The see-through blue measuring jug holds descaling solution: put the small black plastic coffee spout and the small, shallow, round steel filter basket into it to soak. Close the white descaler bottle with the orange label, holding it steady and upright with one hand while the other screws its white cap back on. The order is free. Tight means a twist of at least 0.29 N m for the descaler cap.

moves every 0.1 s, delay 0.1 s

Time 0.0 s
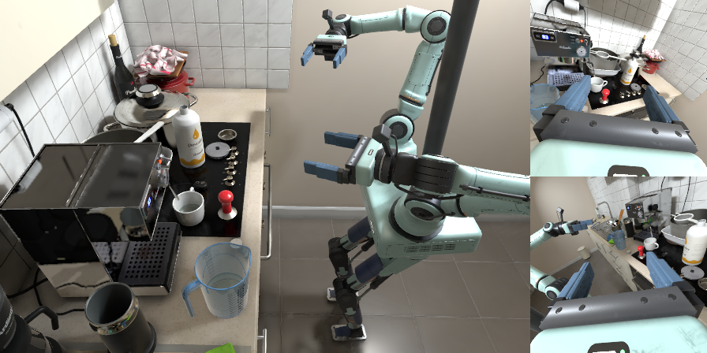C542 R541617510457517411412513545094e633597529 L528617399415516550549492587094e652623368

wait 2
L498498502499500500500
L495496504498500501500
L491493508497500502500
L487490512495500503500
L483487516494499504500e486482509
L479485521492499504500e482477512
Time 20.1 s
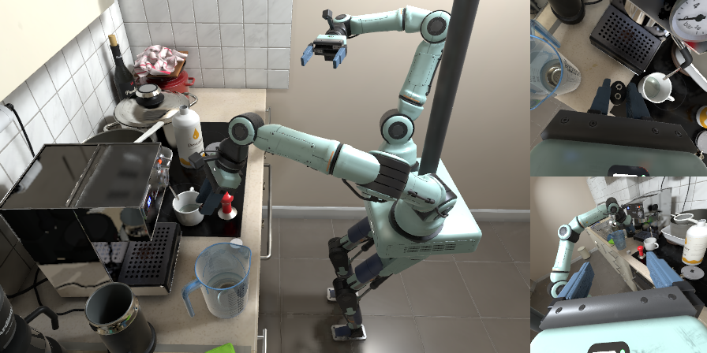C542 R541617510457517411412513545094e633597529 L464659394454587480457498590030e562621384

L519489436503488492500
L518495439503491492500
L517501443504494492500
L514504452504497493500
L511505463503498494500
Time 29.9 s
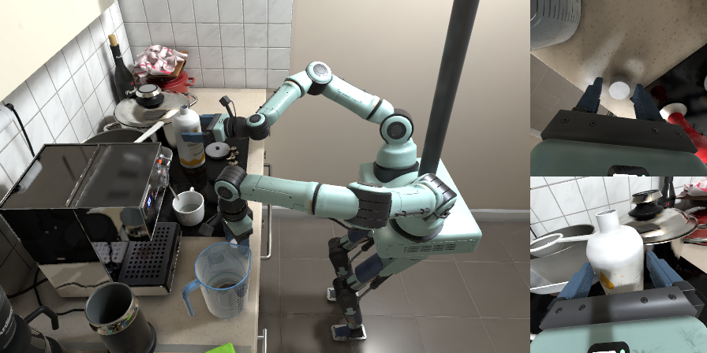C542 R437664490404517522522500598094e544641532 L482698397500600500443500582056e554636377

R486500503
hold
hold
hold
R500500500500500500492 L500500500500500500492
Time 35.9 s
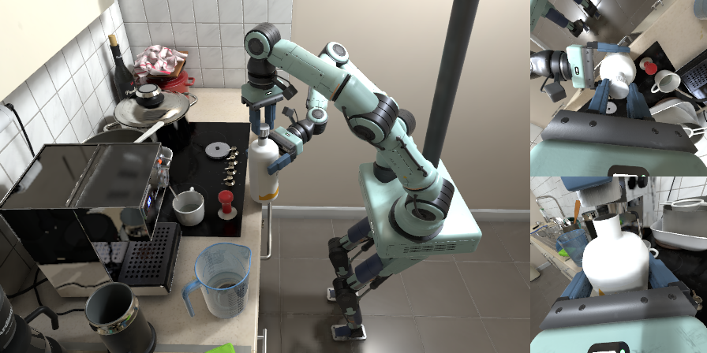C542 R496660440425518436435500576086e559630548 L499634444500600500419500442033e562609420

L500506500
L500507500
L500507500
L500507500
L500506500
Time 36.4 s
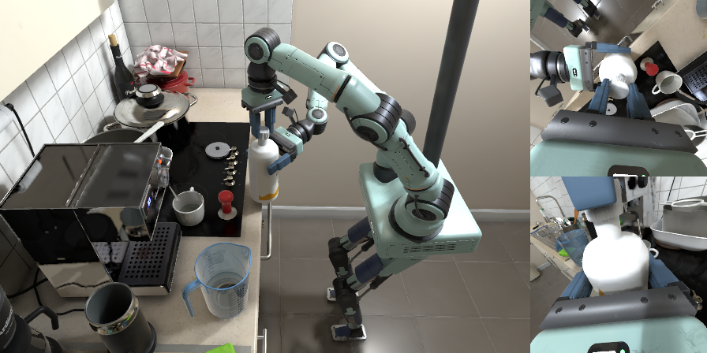C542 R496660440425518436435500576086e559630548 L499637444500600500418500442033e563608418

L500506500
L500506500
L501507500
L500506500
L500506500
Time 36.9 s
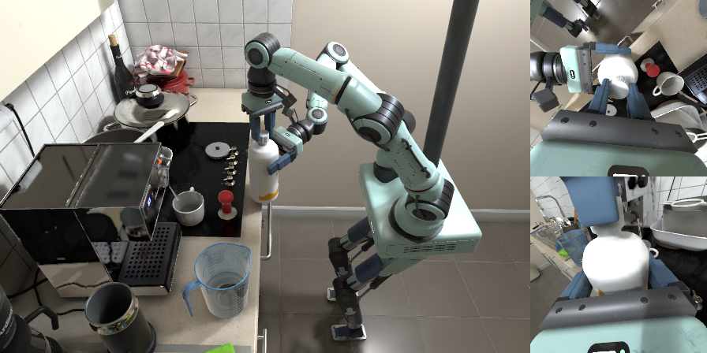C542 R496660440425518436435500576086e559630548 L499640444500600500419500442033e564608417

L500505500
L500504500
L500504499
L500505499
L499506499
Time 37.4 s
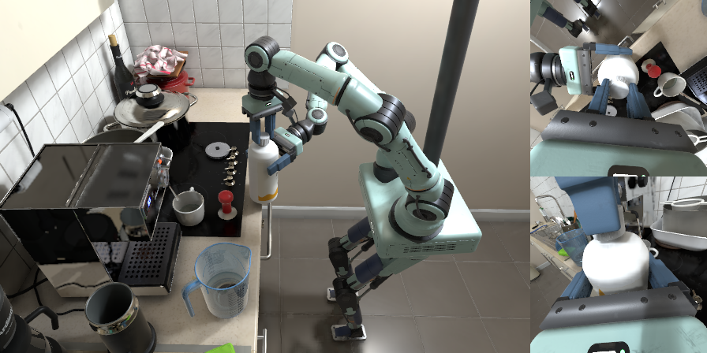C542 R496660440425518436435500576086e559630548 L499642444500600500418500442033e564608416

R500499500500500500500 L500500500500500500500
hold
hold
hold
L500500500
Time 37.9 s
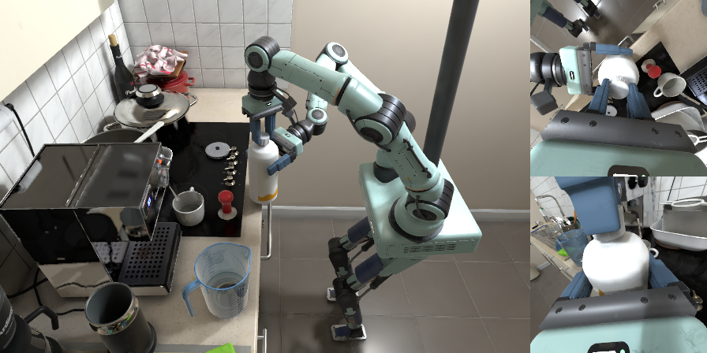C542 R496660440425518436435500576086e559630548 L499642444500600500419500442033e564608416

hold
L499500500499500500490
L499500500499509500500
L500500500499521501500
L500500500500539501500
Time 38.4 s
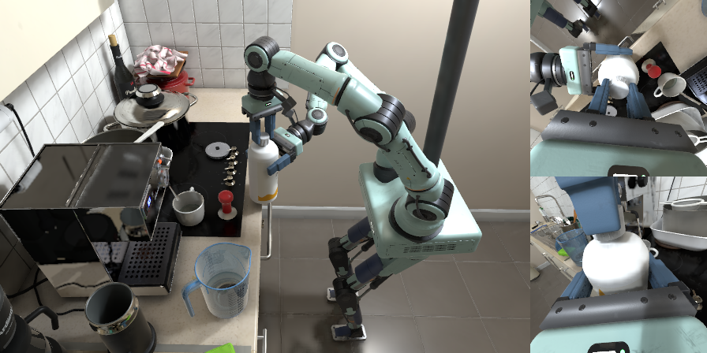C542 R495660440425518436435500576086e559630548 L499642444500600500418500443033e564608416

L501500499500554501500
L501500499500565501500
L500500500500569501500
L500500500500570501500
L500501500500570501500
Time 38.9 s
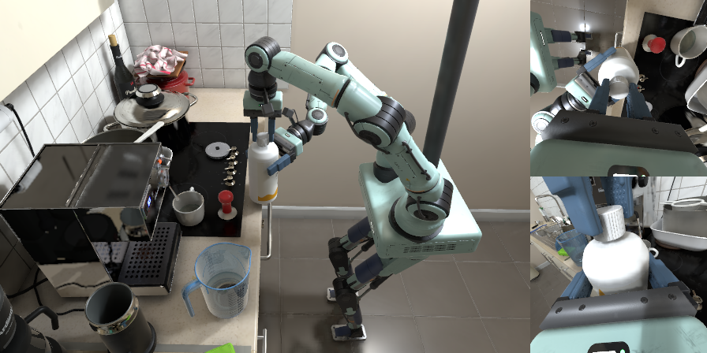C542 R496660440425518436435499576086e559630548 L500642444500600500401500515033e564608414

L501500500500570501500
L501500499500569501500
L500500499500569501500
L500501499501570501500
L500501499501570501500
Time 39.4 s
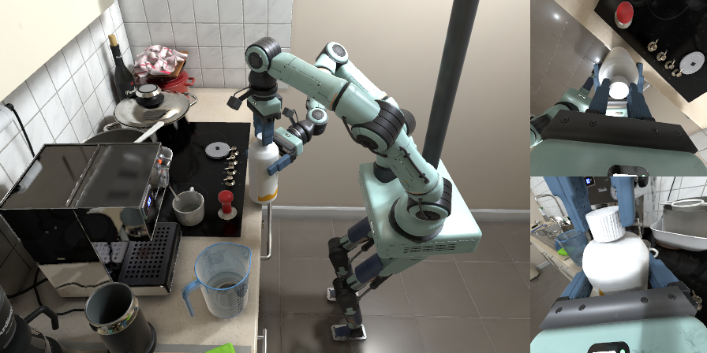C542 R496660440425518436435499576086e559630548 L500642444500600500461500592033e563609412

L500500499501570501500
L500500499501570501500
L500500500501570501500
L499501499500570501500
L499500499500570501500
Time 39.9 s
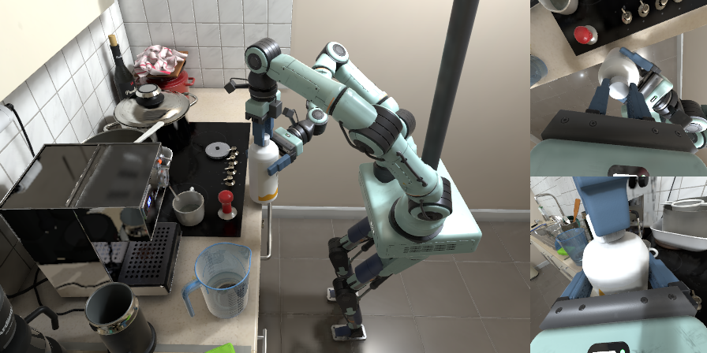C542 R496660440425519436435499576086e559630547 L500642443500600501559499581033e561611410

L499500499500570501500
L499500499500569501500
L499501500500569501500
L499501500500569500500
L499500500500563500500
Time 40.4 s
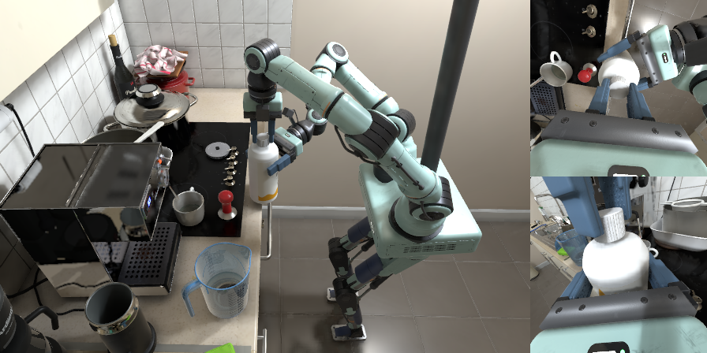C542 R496660440425518436435499576086e559630547 L500642443501600501600500491033e559613408

L499500500500553500500
L500500499500540501500
L500500499500531501500
L500500500499521501500
L500500500499513501500
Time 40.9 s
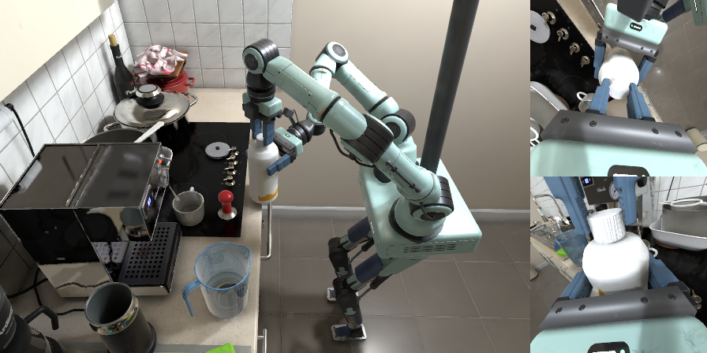C542 R495660440424518437436499577086e558630547 L499642443501600501568500427033e557615408

hold
hold
hold
L500500499500501500527
hold
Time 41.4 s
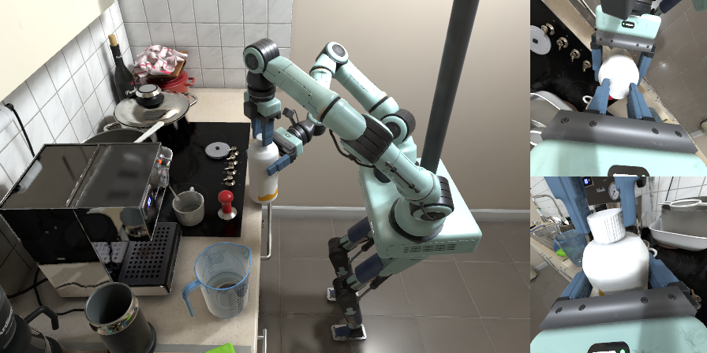C542 R495660440424518438436499577086e558630547 L499642444501600501560500420033e557615408

hold
hold
L501497501499501500507
L501489501
L501479499500500501510
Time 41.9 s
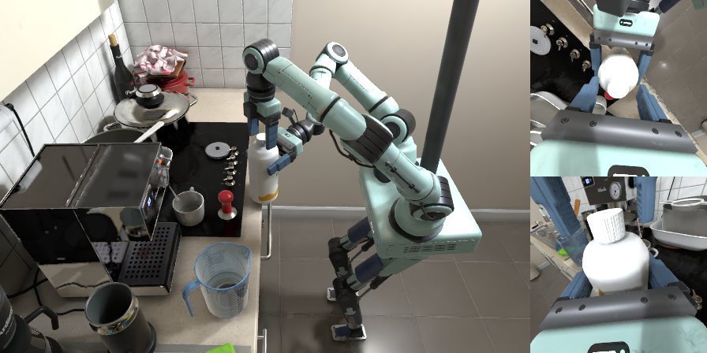C542 R496660440425518436435500576086e559630548 L499642443501600500560500420067e557615408

L501472493501500503500
R499497501500501500500 L503471482502500507505
R495491505500504500500 L506477468503500512500e533477468
R488484510500507500500 L509483455504500517506
R480477516499512501500 L511488447504499520500
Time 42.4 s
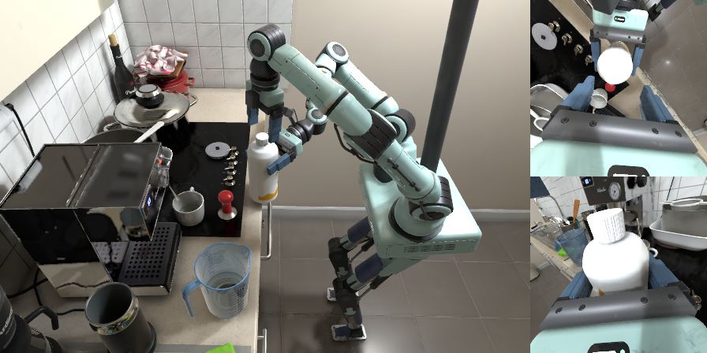C542 R495660441424519437436500577086e559630547 L500632439494600502559505419082e560612407

R472477523499515501500 L512490447504500520506
R462481531499519501500 L511491452504500519500
R454489539499521500500 L509492458503500516500
R449496543500522500500 L506494467503499513500
R448502545500522501500 L504495477502499509500
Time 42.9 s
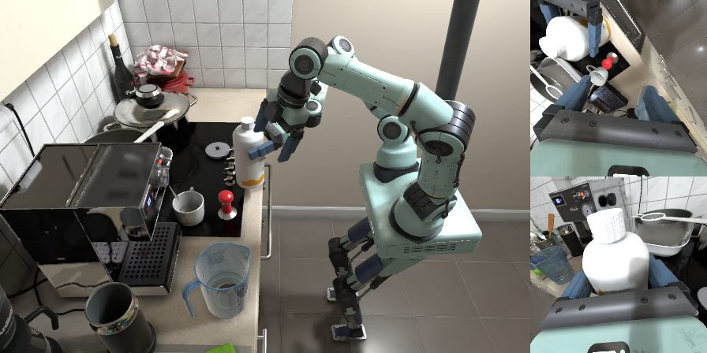C542 R482652451412518455455500589086e562624545 L505628418467594508555526420094e592598394

R447505544500522501500 L502497487
R447505545499522501500
R447505545499522500500
R449505545500522500500
R450505544500521500500
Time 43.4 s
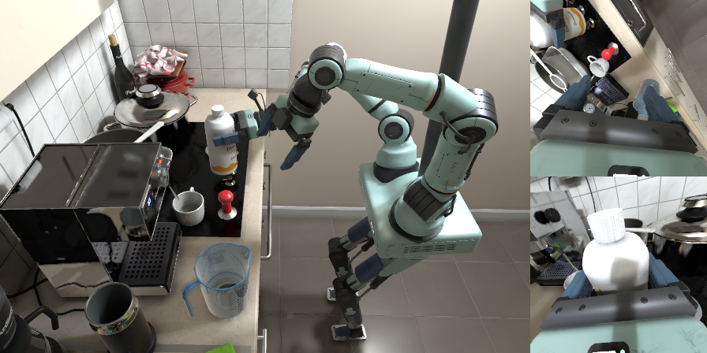C542 R459654470402517486486501599086e555629541 L506627411459591509553531421094e601595398

R454505541500520501500
R459505536500517501500
R466506529500514501500
R475508520500510501500
R482510513500507500500
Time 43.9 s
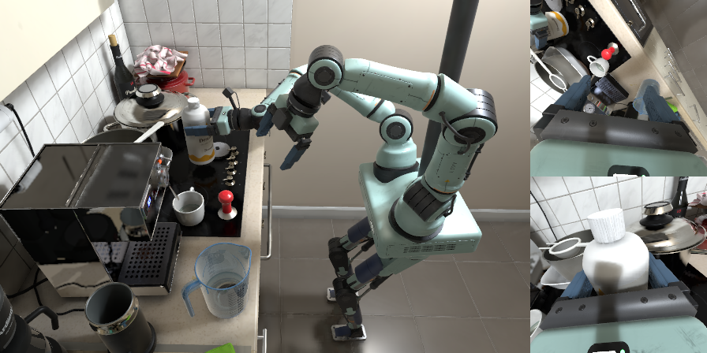C542 R440656487402516514514500599086e547637534 L506627412460591509553531421094e601595398

R487512508
R489513505500502500500
R491513504
R493513502
R496507501
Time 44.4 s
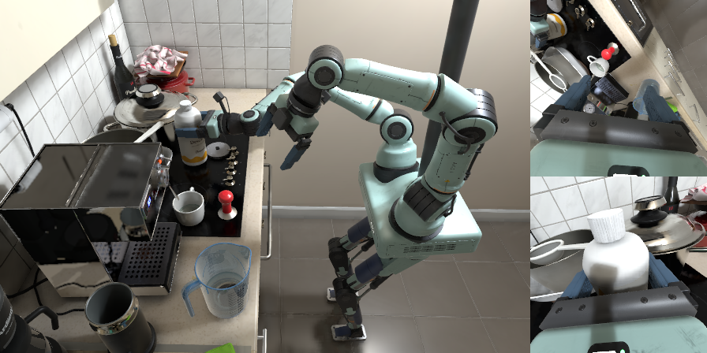C542 R433662491403516520521500598086e543642531 L506627412460591509553531421094e601595398

hold
hold
R501500500500500500510
hold
hold
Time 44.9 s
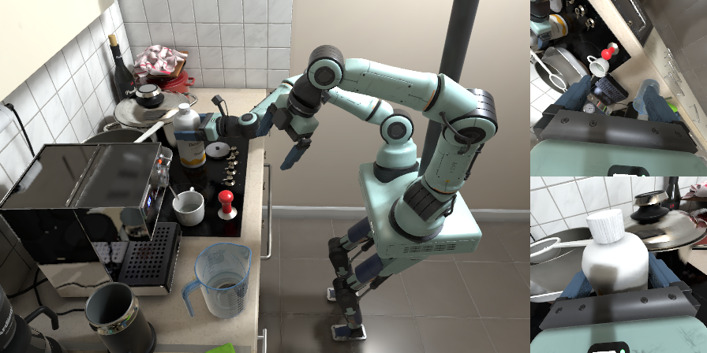C542 R432664491403516520521500598094e542643530 L506627412460591509553531421094e601595398

R507502499
R518501496
R532499493
R542497491
R548494492500499498500
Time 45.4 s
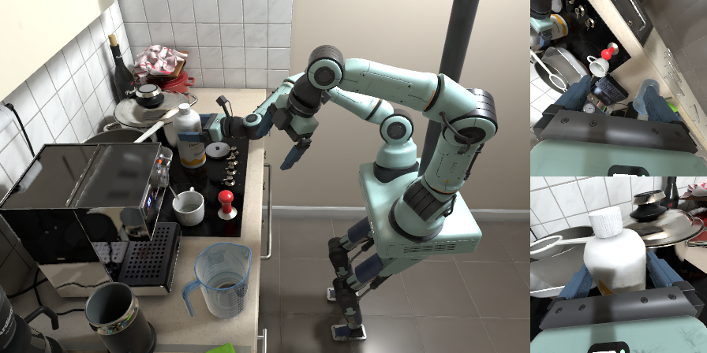C542 R437664490403516520521500598094e544641532 L506627412460591509553531421094e601595398

R551492495499498495500e523473518
R552486503498496490500e534464523
R552481511498493484500e547456526
R549477516498492481500
R545477517498491480500
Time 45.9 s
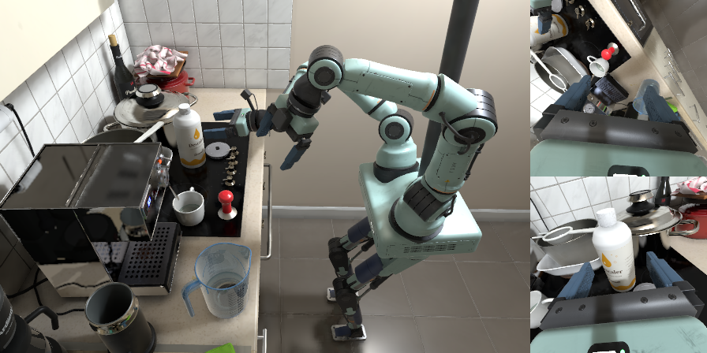C542 R458660489404525516516500599094e555628541 L506627411460591509553531421094e601595398

R537480513498492483500
R528485510498494487500
R517491505499496492500
hold
hold
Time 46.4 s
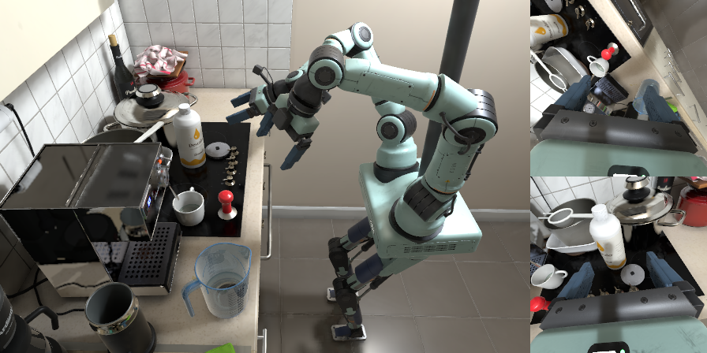C542 R473652495411546505506500600094e577612545 L506627411460591509553531421094e601595398

hold
R500499500
hold
hold
hold
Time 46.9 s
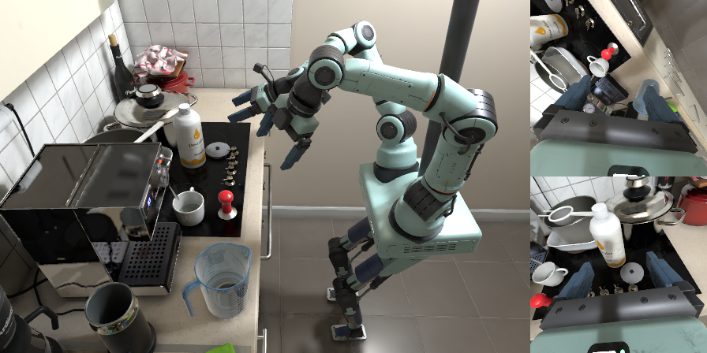C542 R474651495412547505505500600094e578611545 L506627412460591509553531421094e601595398

hold
hold
hold
hold
hold
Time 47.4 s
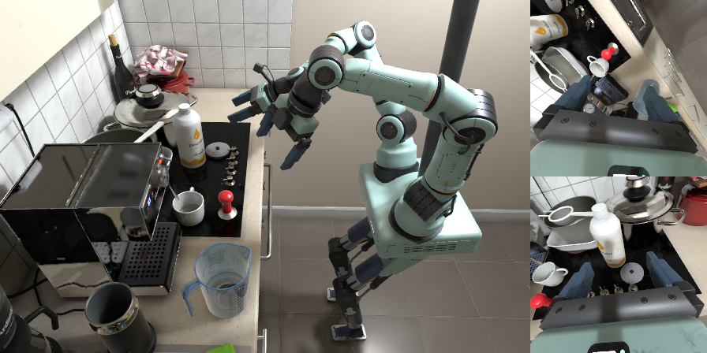C542 R474651495412547505505500600094e578611545 L506627412460591509553531421094e601595398

hold
hold
hold
hold
hold
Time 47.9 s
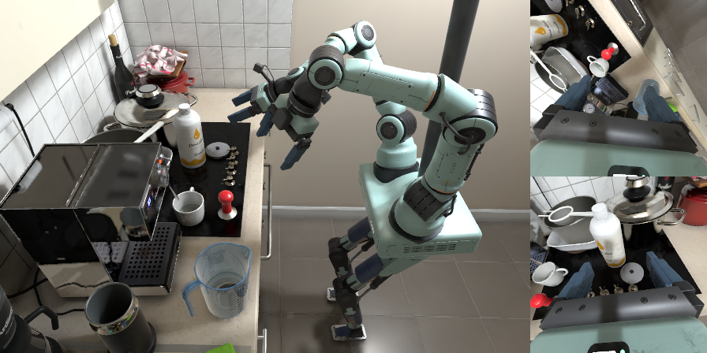C542 R474651495412547505505500600094e578611545 L506627412460591509553531421094e601595398

done
